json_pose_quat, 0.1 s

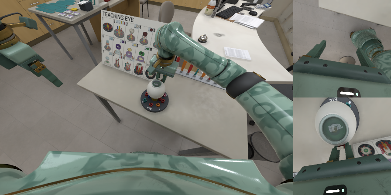R 485 -54 99, -1 1 -100, 41 91 1, 17. L 382 360 220, -1 0 -100, -42 -91 1, 96. Base. Camera 159 3 477, 52 2 -86, 4 -100 0
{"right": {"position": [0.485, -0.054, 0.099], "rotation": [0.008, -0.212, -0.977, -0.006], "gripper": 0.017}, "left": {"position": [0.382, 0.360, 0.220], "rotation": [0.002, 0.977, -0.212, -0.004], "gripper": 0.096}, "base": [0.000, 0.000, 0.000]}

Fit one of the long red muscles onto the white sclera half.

{"right": {"position": [0.486, -0.054, 0.099], "rotation": [0.009, -0.212, -0.977, -0.006], "gripper": 0.032}, "left": {"position": [0.383, 0.360, 0.220]}}
